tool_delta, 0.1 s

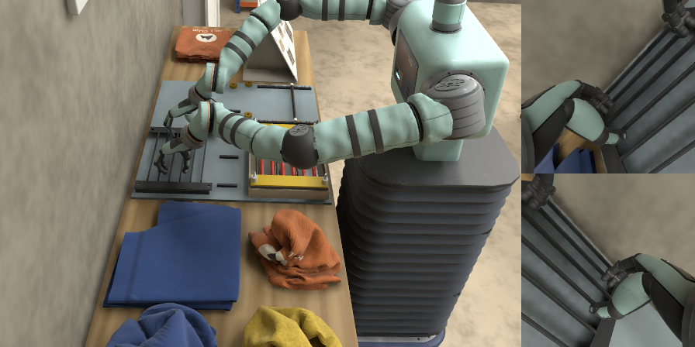R -186 880 1180, 0 100 1, -100 0 0, 37, tips 12 14 105, 20 64 106, 6 64 105. L -185 880 1019, 0 100 0, 100 0 1, 37, tips 12 -14 105, 20 -64 105, 5 -64 105. Base. Camera 927, 3 66 75, 100 -5 0

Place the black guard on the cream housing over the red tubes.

R501500510500500500501t500500500i500500500m500500500 L500500510500500501499t500500500i500500501 B500500500
